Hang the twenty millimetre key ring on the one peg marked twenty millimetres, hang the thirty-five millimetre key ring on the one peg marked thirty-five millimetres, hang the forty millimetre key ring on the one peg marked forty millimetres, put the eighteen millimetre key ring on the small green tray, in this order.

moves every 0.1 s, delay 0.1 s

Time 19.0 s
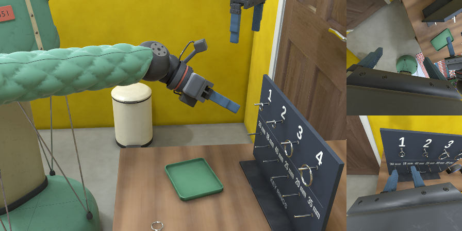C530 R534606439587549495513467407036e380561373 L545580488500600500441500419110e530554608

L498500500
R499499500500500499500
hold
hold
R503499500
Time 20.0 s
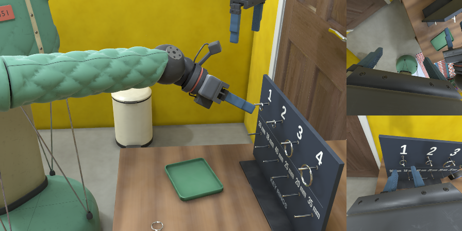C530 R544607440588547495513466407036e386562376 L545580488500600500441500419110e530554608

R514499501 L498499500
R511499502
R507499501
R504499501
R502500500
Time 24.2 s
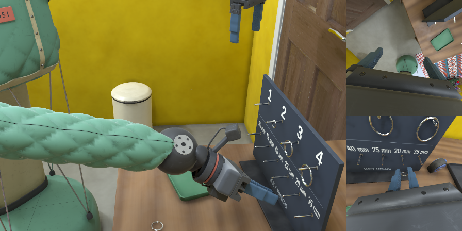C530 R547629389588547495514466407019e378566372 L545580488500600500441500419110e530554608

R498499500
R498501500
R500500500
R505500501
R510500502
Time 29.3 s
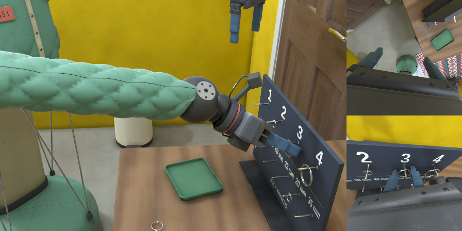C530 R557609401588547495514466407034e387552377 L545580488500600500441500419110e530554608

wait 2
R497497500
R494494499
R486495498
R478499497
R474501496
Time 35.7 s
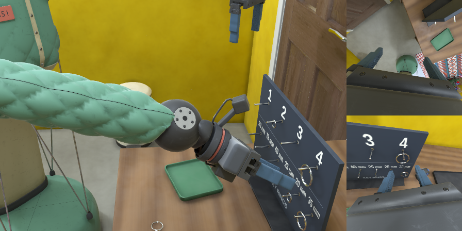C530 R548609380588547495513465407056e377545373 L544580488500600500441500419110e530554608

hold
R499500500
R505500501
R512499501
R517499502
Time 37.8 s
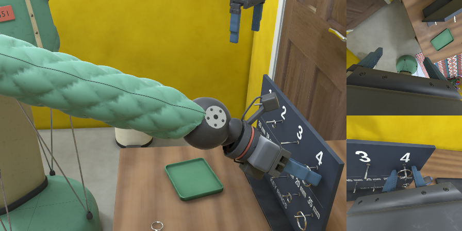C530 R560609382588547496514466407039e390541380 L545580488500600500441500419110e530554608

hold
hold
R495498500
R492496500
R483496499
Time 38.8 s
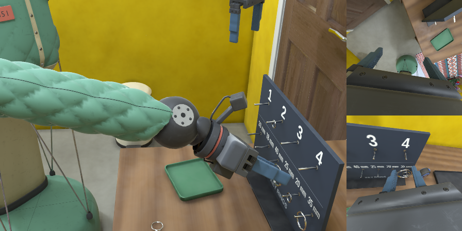C530 R546609382588547495513466407039e377545372 L544580488500600500441500419110e530554608

R495527541
R497528543 L499500500
R498528545
R498526541
R498522535
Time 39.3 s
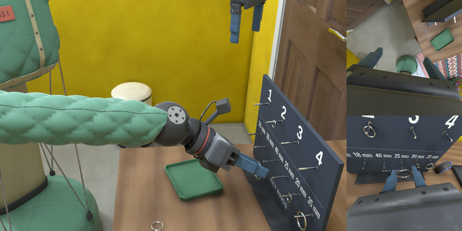C530 R544624405588547495514466407039e376565371 L545580488500600500441500419110e530554608

R498518528
R498512519
R498507512 L498500499
R498503505
hold
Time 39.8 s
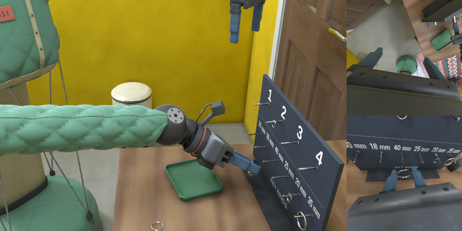C530 R543632417588547496514466407039e379576374 L545580488500600500441500419110e530554608

R499500500
hold
L499499500
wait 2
R499499499
hold
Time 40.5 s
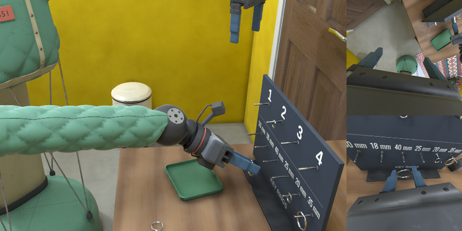C530 R544632417588547496514466407039e379576374 L545580488500600500441500419110e530554608

hold
hold
R504499501
R510498502
R514498503
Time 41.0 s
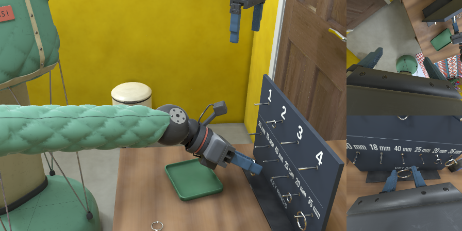C530 R545632417588547496514466407039e380576374 L545580488500600500441500419110e530554608

R516499502
R516499502
R513500502
R507502501
R502503500500500500510
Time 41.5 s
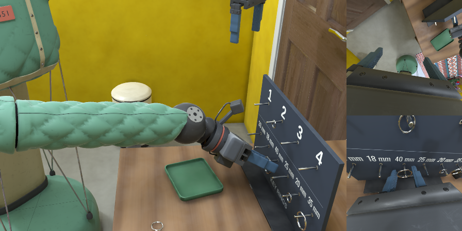C530 R554632418588547496514466407039e388575378 L545580488500600500441500419110e530554608

R500502501500500500509
hold
hold
hold
hold
R491500498
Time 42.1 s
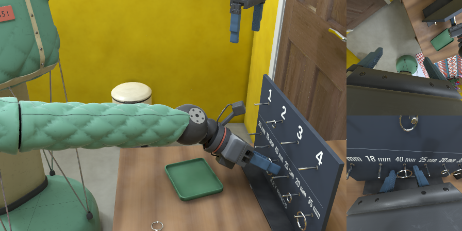C530 R554633418588547496514466407048e389576379 L545580488500600500441500419110e530554608

R482499497
R473498497
R469496496500500499486
R473485498
R483472501e497477496
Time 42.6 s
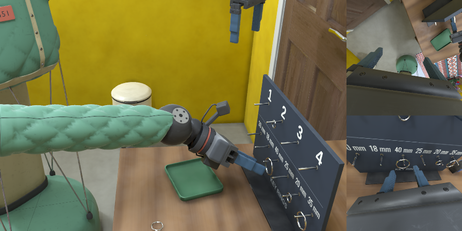C530 R544632417588547495513466407048e380577374 L545580488500600500441500419110e530554608

R494462503e507468500
R501460505e511470503 L499500500
R503462505e512473504
R502470504e513480504
R501480502e512487505 Le500503500
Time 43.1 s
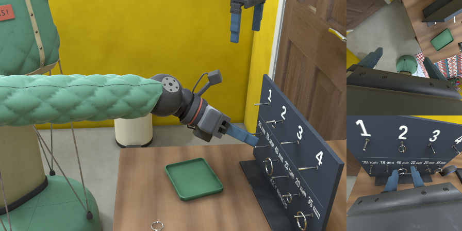C530 R541613419588547495513466407034e377563372 L545580488500600500441500419110e530554608

R501486501e511490505
R499495501e511496505
Re510501504 L498499499
hold
R498500499500500500500
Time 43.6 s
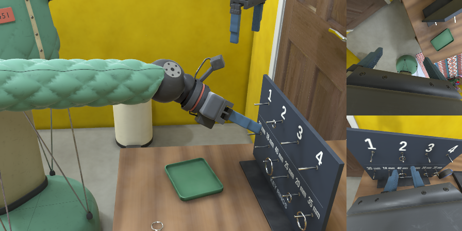C530 R542607419588547496513466407034e378558372 L545580488500600500441500419110e530554608

hold
R500498500 L499499500
R506499501
R512501502
R515501503
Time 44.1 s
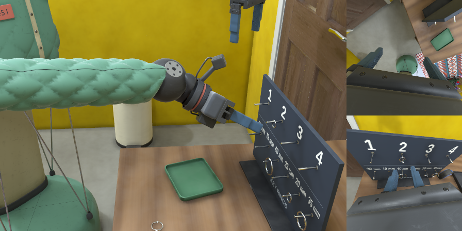C530 R543607419588547496514466407034e379558373 L545580488500600500441500419110e530553609

R516500502
R514499502
R511500502
R507500502
R504499500
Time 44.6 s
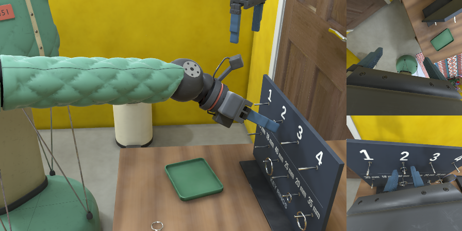C530 R553608421588547496514466407034e387558377 L545580488500600500441500419110e530553608

hold
hold
R498500500500500500478
hold
hold
hold
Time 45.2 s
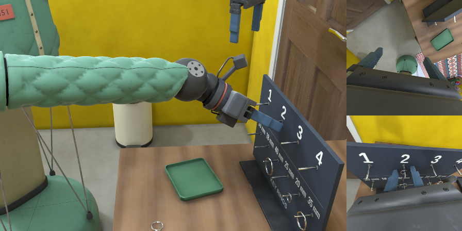C530 R553607421588547496514466407024e388558377 L545580488500600500441500419110e530553609

hold
hold
R498500500500500500494
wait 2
R496497500
R492495499
R484496498
R476499497
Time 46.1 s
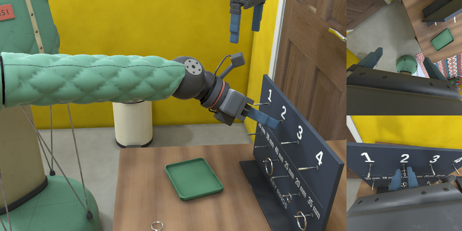C530 R550606420588547495513466407017e385557375 L545580488500600500441500419110e530553608

R471501497
R470504498
R475507500501501505500
R480509502503503510500
R482512504503504514500
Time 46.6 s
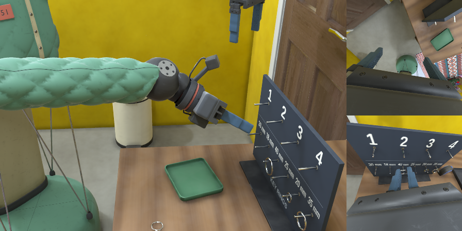C530 R538608420586551495514468406017e376557371 L544580488500600500441500419110e530553609

R483516506504504516500 L499500500
R483517507504505517500
R482518508504505517500
R482518508504505517500
R483518507504505517500e522488512 L498499499
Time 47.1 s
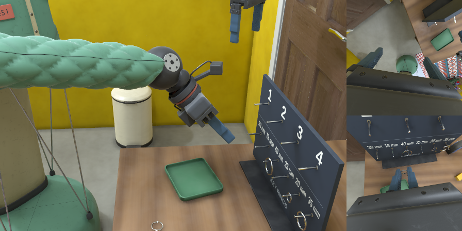C530 R529618423566575493514479403017e380546373 L545580488500600500441500419110e530553609

R483517508504505517500
R483518508504505517500
R483518508504505517500
R482518508504505517500
R482518507504505517500
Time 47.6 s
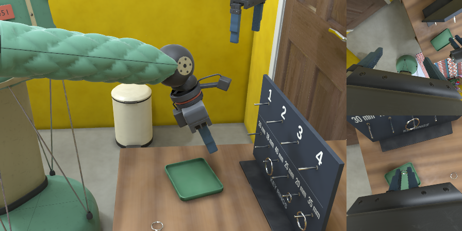C530 R519629428536593494509491401017e388542378 L545580488500600500441500419110e530553608

R483518508503505517500
R484516507503504516500
R484515507504504515500
R486513505503504512500
R489509504502503509500
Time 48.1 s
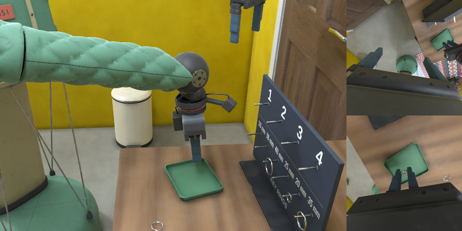C530 R512637432509600498503498400017e394544381 L545580488500600500441500419110e530553608

R492506503502502507500
R495504502501501504500
R497502501500500502500
hold
hold
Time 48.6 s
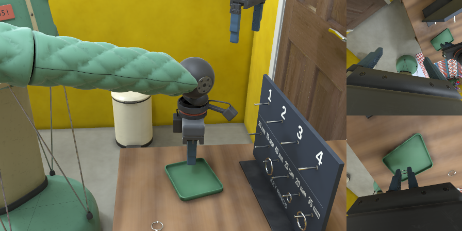C530 R509640433500600500500500400017e397546383 L545580488500600500441500419110e530553608

R499505498
R500511497
R501516497e512510507
R501517497
R500516498
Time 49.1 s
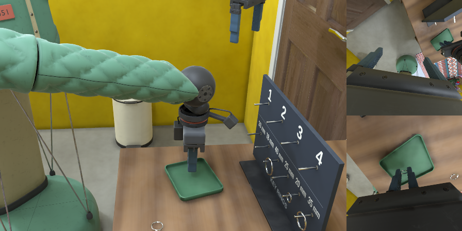C530 R510645432500600500500500400017e398548384 L545580488500600500441500419110e530553608

R499514499
R498511499
R498508500
hold
hold
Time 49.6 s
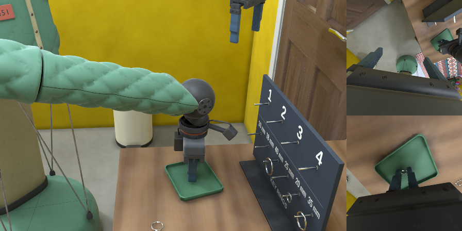C530 R510651431500600500500500400017e399552384 L545580488500600500441500419110e530553608

hold
R499500500500501500511
hold
hold
R499500499
R498497499
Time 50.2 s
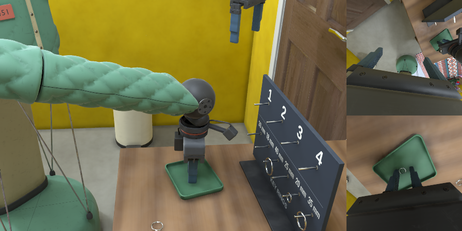C530 R510651431500600500499500400028e399552384 L545580488500600500441500419110e530553608

R497491499
R496481500
R495472500
R494467499
R493465498e500483502
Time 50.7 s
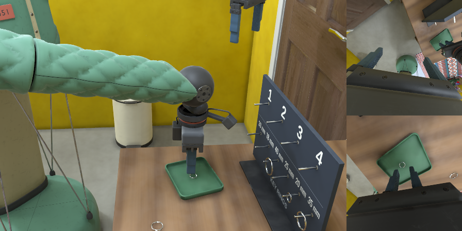C530 R508642431500600500499500400028e397548383 L545580488500600500441500419110e530553608

R494468499
R495473500
R496480500
R497487499
R497493499
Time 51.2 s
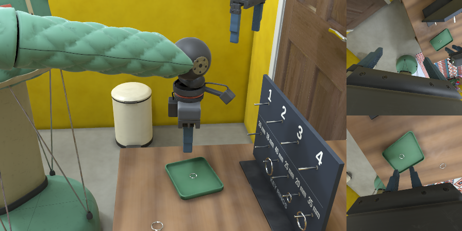C530 R506628431500600500499500400028e393540381 L545580488500600500441500419110e530553608

hold
hold
hold
hold
hold
